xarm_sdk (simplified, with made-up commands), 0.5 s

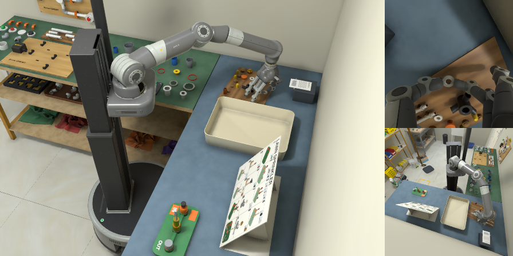R 743 271 40, -3 -1 -100, -89 -45 3, 20, tips 0 -24 158, 30 101 174, 0 20 160, -30 101 173. Base. Camera 337 -1371 1413, 0 70 -71, 100 -1 0
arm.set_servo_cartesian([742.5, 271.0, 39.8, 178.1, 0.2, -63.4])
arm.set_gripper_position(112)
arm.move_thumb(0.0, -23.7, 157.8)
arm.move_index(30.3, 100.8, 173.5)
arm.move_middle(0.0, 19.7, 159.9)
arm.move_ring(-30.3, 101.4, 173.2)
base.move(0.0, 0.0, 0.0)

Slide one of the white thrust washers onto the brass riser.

arm.set_servo_cartesian([739.3, 266.1, 72.7, 178.0, 0.2, -63.4])
arm.set_gripper_position(30)
arm.move_thumb(0.0, -20.6, 156.9)
arm.move_index(30.3, 100.1, 173.9)
arm.move_middle(0.0, 15.4, 157.5)
arm.move_ring(-30.3, 99.4, 173.8)
